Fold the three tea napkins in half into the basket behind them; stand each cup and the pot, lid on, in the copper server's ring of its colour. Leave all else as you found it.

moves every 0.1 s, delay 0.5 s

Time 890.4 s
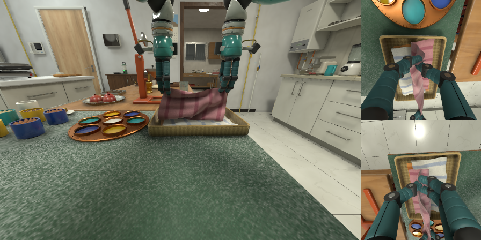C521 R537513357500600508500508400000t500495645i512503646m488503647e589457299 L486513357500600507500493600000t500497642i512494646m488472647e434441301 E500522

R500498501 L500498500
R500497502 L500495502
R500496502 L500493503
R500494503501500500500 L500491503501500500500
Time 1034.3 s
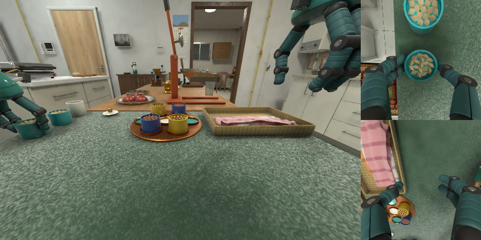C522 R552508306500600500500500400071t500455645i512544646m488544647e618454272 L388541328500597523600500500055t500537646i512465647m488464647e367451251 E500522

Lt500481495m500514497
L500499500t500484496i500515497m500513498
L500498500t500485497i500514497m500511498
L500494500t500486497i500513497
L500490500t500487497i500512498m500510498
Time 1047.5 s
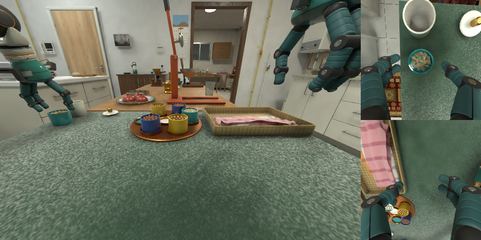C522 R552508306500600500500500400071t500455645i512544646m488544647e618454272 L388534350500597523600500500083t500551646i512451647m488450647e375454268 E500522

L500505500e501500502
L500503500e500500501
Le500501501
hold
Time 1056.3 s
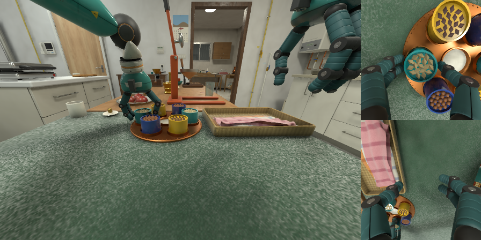C522 R552508306500600500500500400071t500455645i512544646m488544647e618454272 L464540350500597522600500500065t500542645i512459647m488459646e410454295 E500522

L500492500
L500488500
L500484500
L498482501
L493482505500498500500
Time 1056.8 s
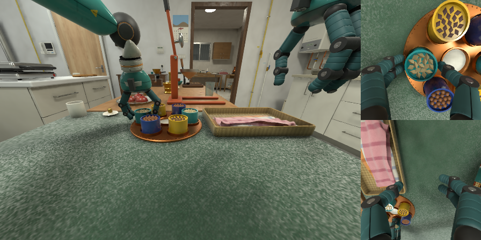C522 R552508306500600500500500400071t500455645i512544646m488544647e618454272 L464539350500597522600500500065t500542645i512459647m488459646e410453294 E500522

L486485509500496500500
L478491513499493500500
L473496516498491500500
L472499516498490500500
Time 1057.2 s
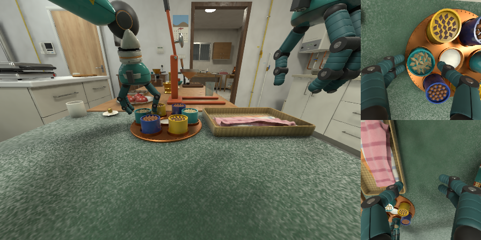C522 R552508306500600500500500400071t500455645i512544646m488544647e618454272 L464532350500597522600500500065t500542645i512459647m488459646e409450293 E500522

L473500516499489500500
L474500516499489500500
L474500516499489500500
L473500516499488500500
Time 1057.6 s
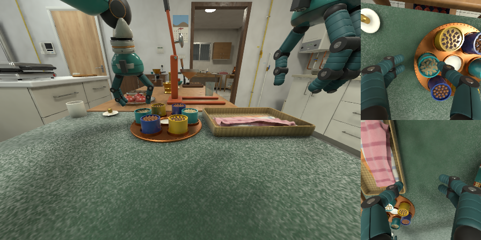C522 R552508306500600500500500400071t500455645i512544646m488544647e618454272 L455527355498598521600499510065t500542645i512459647m488459646e406449292 E500522

L474500516499488500500
L475500516499490500500
L475500515499491500500
L476501514499492500500
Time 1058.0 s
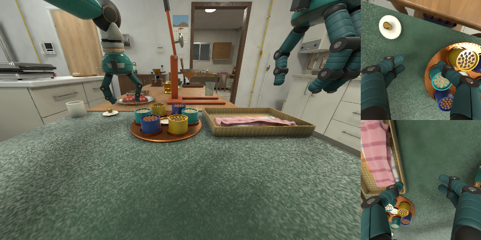C522 R552508306500600500500500400071t500455645i512544646m488544647e618454272 L443527362496598518597499526065t500542645i512459647m488459646e405452292 E500522

L478503513499494500500
L482508511500496500500
L485512509500497500500
L488512507500497500500
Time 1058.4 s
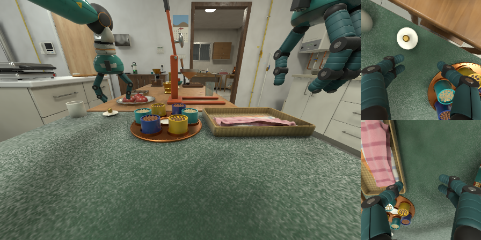C522 R552508306500600500500500400071t500455645i512544646m488544647e618454272 L432527369493599515591500542065t500542645i512459647m488459646e406455293 E500522

L491510506
L495506504
L497504502
hold
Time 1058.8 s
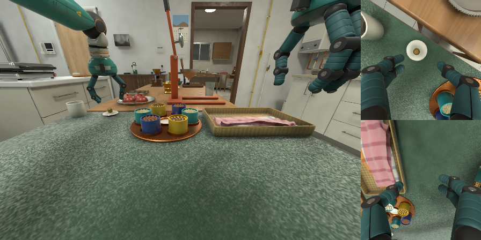C522 R552508306500600500500500400071t500455645i512544646m488544647e618454272 L423531373493599514588500548065t500542645i512459647m488459646e408459295 E500522

hold
hold
L500501500t500491500i500508500m500508500
L500502500500499500500t500488500i500512500m500512500
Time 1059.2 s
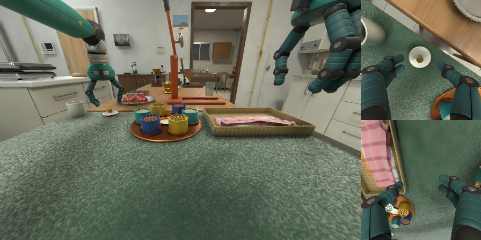C522 R552508306500600500500500400071t500455645i512544646m488544647e618454272 L420534375493599514587500549065t500542645i512459647m488459646e409462295 E500522

L501503500t500488500i500512500m500512500
L501504500t500488500i500512500m500512500
L501506500t500497500i500502500m500502500
L501508499t500490497i500507498m500507498
L500508500t500499500i500501500m500501500
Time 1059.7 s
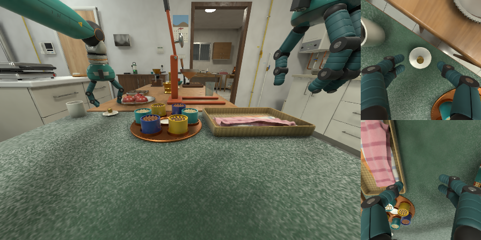C522 R552508306500600500500500400071t500455645i512544646m488544647e618454272 L420534375493599514587500550058t500538646i512462647m488462646e409462295 E500522

L499508500t500491498i500507499m500506499
L500509500t500500501i500501501m500501501
L501509500t500496500i500503500m500503500
L500507500t500490497i500509498m500509498
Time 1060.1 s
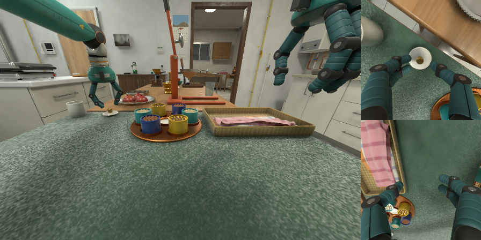C522 R552508306500600500500500400071t500455645i512544646m488544647e618454272 L421536375492599513586500550036t500527646i512473647m488473646e409464296 E500522

L500505500t500502501i500500501m500501501
L500503500i500498501
L500502500t500508502
Li500498500
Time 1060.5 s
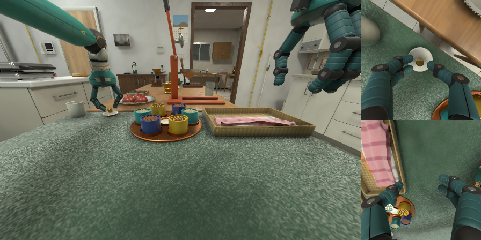C522 R552508306500600500500500400071t500455645i512544646m488544647e618454272 L421540375492599513586500550026t500521644i512478646m488477646e410466296 E500522

Lt500501500m500497500
hold
hold
L500501500m500497501
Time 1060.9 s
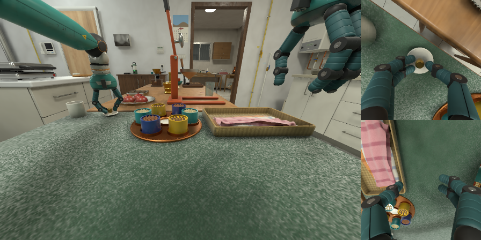C522 R552508306500600500500500400071t500455645i512544646m488544647e618454272 L421542375492599514587500550024t500521645i512479647m488480646e410467296 E500522

Li500501500
Lt500495500i500505500m500503501
hold
Lt500495500i500505500m500504500
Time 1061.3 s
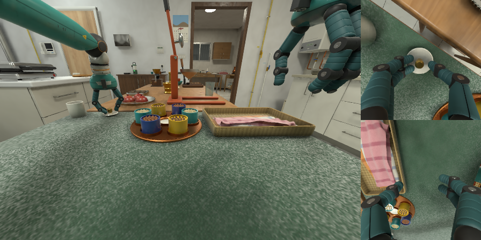C522 R552508306500600500500500400071t500455645i512544646m488544647e618454272 L421542375492599513587500550027t500523645i512478647m488479646e410467296 E500522

Lt500495500i500505500m500505500
Lt500495500i500505500m500505500
Lt500495500i500505500m500504500
Lt500498500i500505500m500504500
Lt500501500i500501500m500504501
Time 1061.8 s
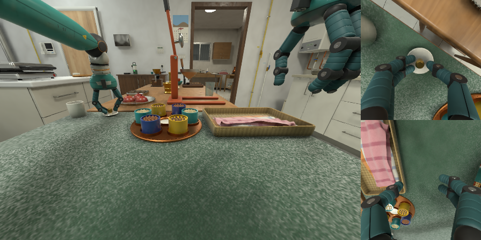C522 R552508306500600500500500400071t500455645i512544646m488544647e618454272 L420542375492599513586500550020t500518645i512482647m488481646e410467296 E500522

Lm500504501
Li500500499m500504500
Lm500506500
Lt500496499i500503499m500502499
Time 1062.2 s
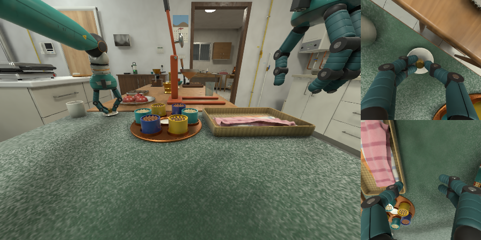C522 R552508306500600500500500400071t500455645i512544646m488544647e618454272 L421542375492599513587500550011t500515646i512486647m488486646e410467296 E500522

Lt500491497i500507498m500504498
L501501501t500487495i500510497m500507497
Lt500487494i500511496m500509496
hold
Lt500492497i500508497m500506498
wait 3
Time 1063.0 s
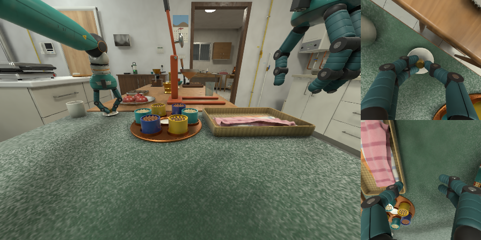C522 R552508306500600500500500400071t500455645i512544646m488544647e618454272 L421542375492599513587500550008t500514645i512488647m488490646e410467296 E500522

hold
hold
hold
L500499500
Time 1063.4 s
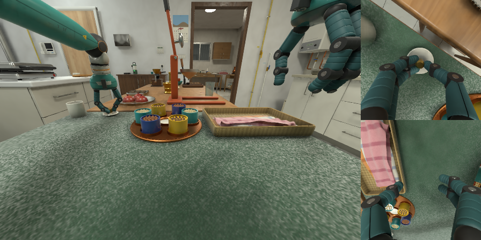C522 R552508306500600500500500400071t500455645i512544646m488544647e618454272 L421542375492599513587500550008t500514645i512488647m488490646e410467296 E500522

L500497500e501494501
L500494500
L500491500
L500488500
L499486500
L498483500
L496481500
L495481500
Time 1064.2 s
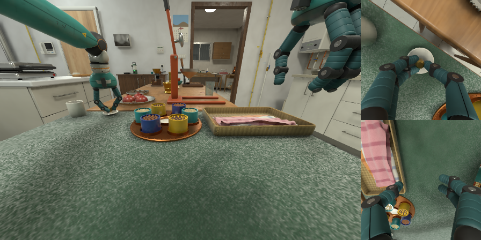C522 R552508306500600500500500400071t500455645i512544646m488544647e618454272 L421540375492599514587500550007t500514645i512488647m488490646e410464296 E500522

L493483499
L489485498
L486488498
L484491498
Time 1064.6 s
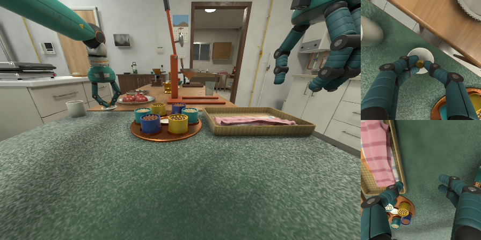C522 R552508306500600500500500400071t500455645i512544646m488544647e618454272 L420533375493599514587500550007t500514645i512488647m488490646e409460295 E500522

L482492497
L481494497
L481496497500500501500
L483498498
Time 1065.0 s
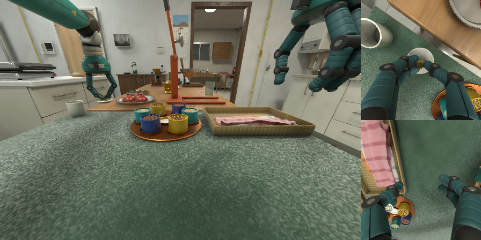C522 R552508306500600500500500400071t500455645i512544646m488544647e618454272 L416526375493599514587499550007t500514645i512488647m488490646e406457294 E500522

L485499498
L488500498
L491499499
L494499500
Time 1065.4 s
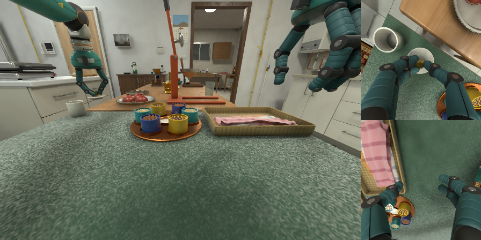C522 R552508306500600500500500400071t500455645i512544646m488544647e618454272 L408523373493599514587500550007t500514645i512488647m488490646e402456292 E500522

L496500500i500509497m500504499
hold
hold
hold
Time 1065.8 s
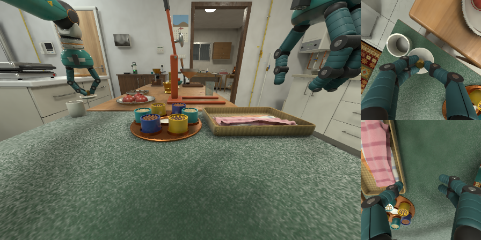C522 R552508306500600500500500400071t500455645i512544646m488544647e618454272 L402523372492599514587500550007t500514645i512488647m488490646e400456291 E500522

L499499500
L497499500
L494500499
L491501499
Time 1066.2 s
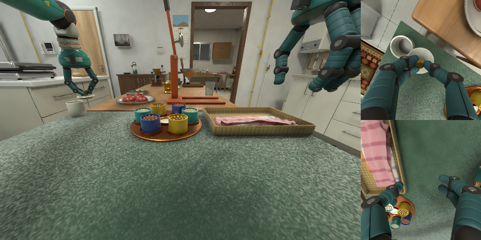C522 R552508306500600500500500400071t500455645i512544646m488544647e618454272 L401523372492599514587500550008t500514645i512488647m488490646e400456290 E500522

L489500500
L487500500
L486501499
L486502499
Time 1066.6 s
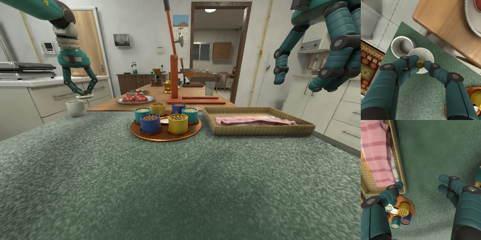C522 R552508306500600500500500400071t500455645i512544646m488544647e618454272 L400522372492599514587500550008t500514645i512488647m488490647e400456290 E500522

L487502500
L488502500
L490503500
L492504500
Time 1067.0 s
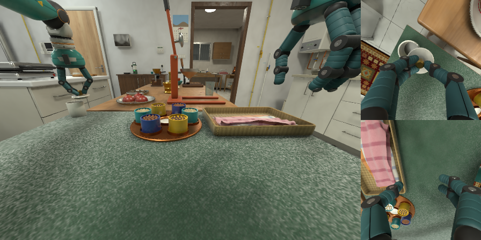C522 R552508306500600500500500400071t500455645i512544646m488544647e618454272 L394523372492599514587500550008t500514645i512488647m488490647e399457290 E500522

L495504500
L497503500
hold
hold
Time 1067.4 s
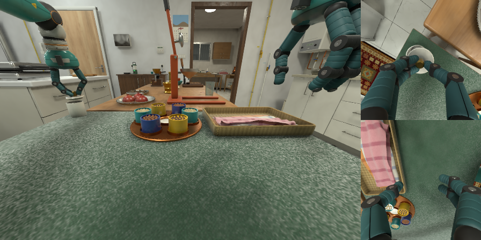C522 R552508306500600500500500400071t500455645i512544646m488544647e618454272 L389524372492599513587500550008t500514645i512488647m488490647e398459290 E500522

hold
hold
L501500500
L501501500
